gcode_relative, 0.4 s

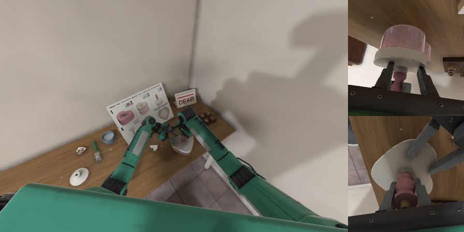R 561 -4 112, 1 0 -100, 73 69 0, 33. L 568 51 81, -1 -78 -62, 100 -2 1, 46. Base. Camera 129 10 781, 67 8 -74, 12 -99 0

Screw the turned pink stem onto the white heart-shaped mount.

T1 G91 G1 X0.5 Y-0.1 Z-0.1 A0.0 B0.1 C-8.3 S21.6
T2 G91 G1 X0.1 Y-0.3 Z0.0
